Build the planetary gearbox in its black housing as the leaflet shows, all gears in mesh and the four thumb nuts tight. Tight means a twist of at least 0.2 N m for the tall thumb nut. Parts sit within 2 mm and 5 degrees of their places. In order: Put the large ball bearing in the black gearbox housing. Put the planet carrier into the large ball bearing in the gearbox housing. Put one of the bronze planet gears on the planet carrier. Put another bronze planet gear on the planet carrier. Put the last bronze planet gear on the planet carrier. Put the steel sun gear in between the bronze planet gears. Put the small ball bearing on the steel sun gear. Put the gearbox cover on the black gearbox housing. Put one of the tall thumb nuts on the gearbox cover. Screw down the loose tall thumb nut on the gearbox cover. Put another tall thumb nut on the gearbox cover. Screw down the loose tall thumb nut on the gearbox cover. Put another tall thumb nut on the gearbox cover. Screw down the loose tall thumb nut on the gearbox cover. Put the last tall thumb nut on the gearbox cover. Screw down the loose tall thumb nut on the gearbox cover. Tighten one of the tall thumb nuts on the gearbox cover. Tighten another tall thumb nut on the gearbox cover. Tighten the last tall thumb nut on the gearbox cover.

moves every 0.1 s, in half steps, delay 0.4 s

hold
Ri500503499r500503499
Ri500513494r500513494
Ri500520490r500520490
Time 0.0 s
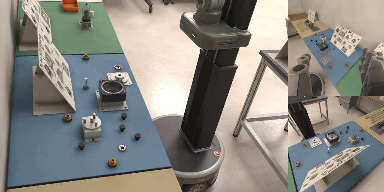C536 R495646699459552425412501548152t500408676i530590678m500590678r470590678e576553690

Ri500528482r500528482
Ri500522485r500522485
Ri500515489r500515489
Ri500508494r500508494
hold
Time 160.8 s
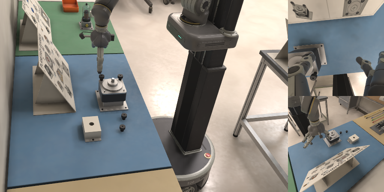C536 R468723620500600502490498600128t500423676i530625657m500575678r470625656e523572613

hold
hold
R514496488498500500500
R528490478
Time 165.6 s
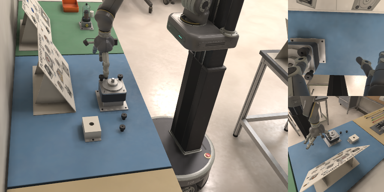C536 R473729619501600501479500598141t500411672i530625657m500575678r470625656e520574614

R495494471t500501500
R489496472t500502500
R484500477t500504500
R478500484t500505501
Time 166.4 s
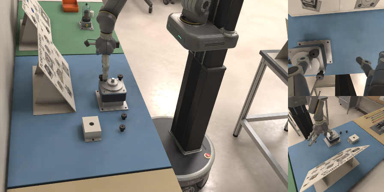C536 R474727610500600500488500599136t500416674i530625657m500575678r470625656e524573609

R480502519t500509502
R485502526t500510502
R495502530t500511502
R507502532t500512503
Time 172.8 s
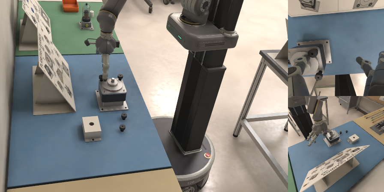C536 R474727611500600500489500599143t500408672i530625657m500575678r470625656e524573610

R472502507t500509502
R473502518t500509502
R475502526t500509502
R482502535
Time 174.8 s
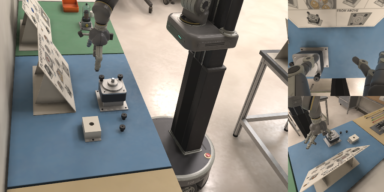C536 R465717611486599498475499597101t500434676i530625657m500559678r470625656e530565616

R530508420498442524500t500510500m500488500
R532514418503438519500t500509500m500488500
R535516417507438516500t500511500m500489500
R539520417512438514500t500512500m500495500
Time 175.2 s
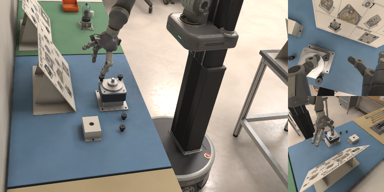C536 R469717599468594489448492585083t500440676i530625657m500546678r470625656e530563622

R541524418516436515500t500512500m500496500
R543528414520432516500t500512500
R548530409522426516500t500512500
R555534406524420514500t500504499i500498501m500492498r500498502
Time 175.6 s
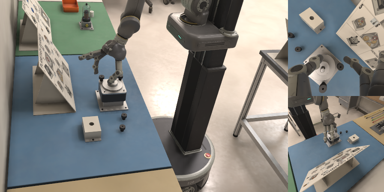C536 R476719582462589475417480552059t500450676i530625657m500532678r470625656e526565623

R555534408525418510500t500502500i500499500m500500501r500500501
R550534409526418504500t500504499m500495499r500499501
R547534415531422499500t500512497i500497503m500487496r500496503
R542536422536428494500t500501500i500501499m500501500r500500499
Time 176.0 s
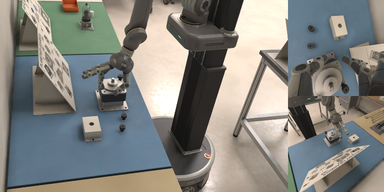C536 R486725562467589469406465500042t500463676i530625657m500529678r470625656e529570608

R535538437532440493500t500501501m500506502r500504496
R521542461521462496500m500510503r500503497
R512536480511482498500t500499501i500502499
R505518493504494499500i500501500r500503497
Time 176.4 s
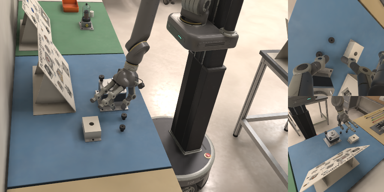C536 R497733543482594472428468438030t500469675i530623658m500523677r470622659e532578594

R500504500r500503497
Rr500503497
hold
Rr500505496
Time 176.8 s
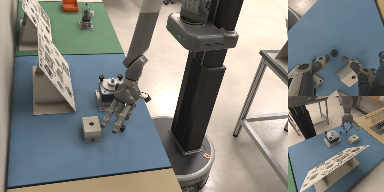C536 R503742533492599485451483414035t500469676i530625657m500528678r470618663e531587585

hold
hold
R500512500r500505496
R500522500500500502500r500504496
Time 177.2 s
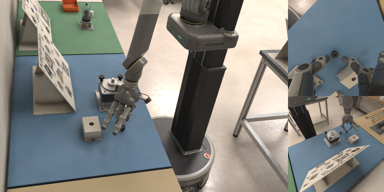C536 R503743533492599486452484414035t500469676i530625657m500528678r470615665e531588585

R498526500
R498522498r500504496
R500522500r500503497
R502520500
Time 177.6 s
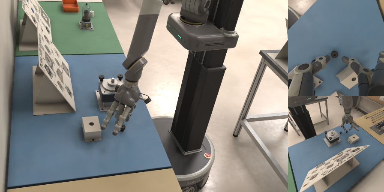C536 R503744533492599486452484414035t500469676i530625657m500528678r470621660e531589585

R502510500
Rr500503497
R500500502
Rr500503497
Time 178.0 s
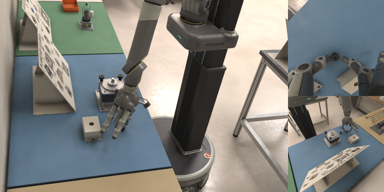C536 R503750533492599486452483414035t500469676i530625657m500528678r470621661e530594582

Rr500503497
Rr500503497
Rt500508500i500502498m500493501r500505496
Rm500494502r500505496
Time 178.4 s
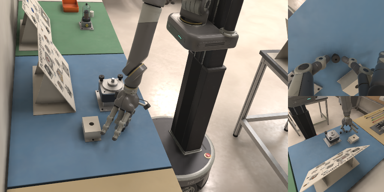C536 R503751533491599486452483414035t500469676i530625657m500528678r470619662e530594581

Rm500494501
Rm500492500r500505496
Rt500504500m500491499r500504496
Rt500505499r500504496
Rt500507498m500490498r500505496
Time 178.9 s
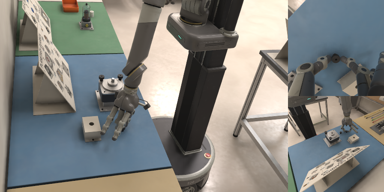C536 R503751533491599486452483414025t500475676i530626656m500523680r470621660e530594581

Rt500508497
Rt500509497
Rt500510496r500501499
hold
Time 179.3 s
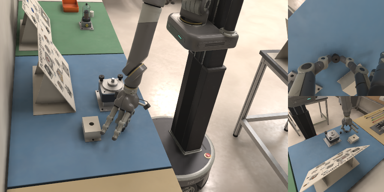C536 R503751533491599486452483414022t500476677i530627655m500521681r470623659e530594581

hold
R500480502
R501458508
R499448526
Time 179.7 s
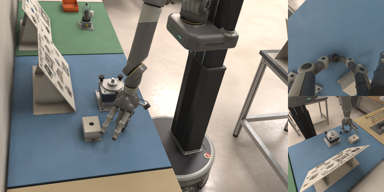C536 R503751533491599485452483414021t500477676i530627655m500522681r470627655e530594581

R500450547
R501452567
R502454580
R501452585
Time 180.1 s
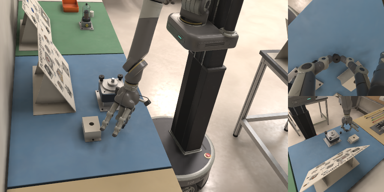C536 R503745534491599485452483414021t500478675i530627655m500523682r470626655e531590583

R499452585
R498454581
R497456577
R493458576
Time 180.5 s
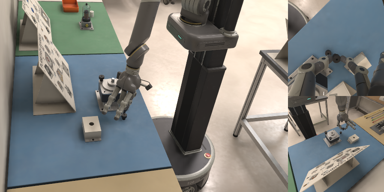C536 R503734549491598485452483414021t500478675i530627655m500523682r470626655e531578594

R492464572
R492490556
R494514533
R498516514
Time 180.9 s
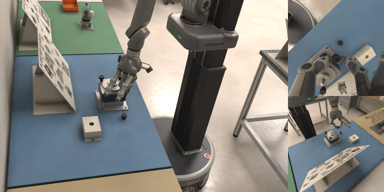C536 R503724567491598485452482414021t500478675i530627655m500523682r470626655e532567609

hold
R500500502
hold
hold
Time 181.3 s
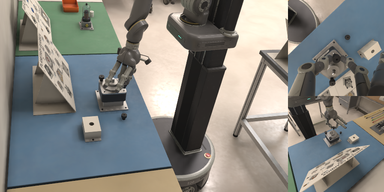C536 R501723578491599485452483414021t500478675i530627655m500523682r470626655e531563619

hold
hold
R502502500496500501500
R504506503491500507500
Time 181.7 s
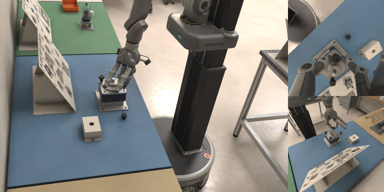C536 R501723578491599485452483414021t500478675i530627655m500523682r470626655e531564618

R503508505489500506500
R504508503493500505500
R502510500
R502512498
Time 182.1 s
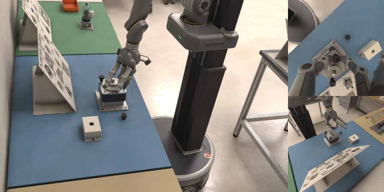C536 R501724578490598483452481414021t500478675i530627655m500523682r470626655e530564619

R500510500
R498504502498500502500
hold
hold
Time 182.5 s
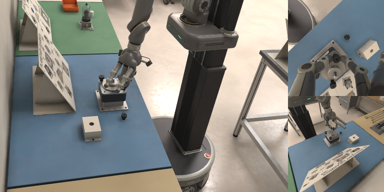C536 R502726578487597479453476415021t500478675i530627655m500523682r470626655e530565617

R500500500500506500500
R502500500500512500500
R502502500500518500500
R502502500500524500500
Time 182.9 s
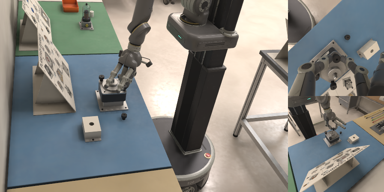C536 R502727578487597479453475415021t500478675i530627655m500522682r470626655e529565617

R502500498500532500500
R502500498500536500500
R502500498500538500500
R502500498502540500500
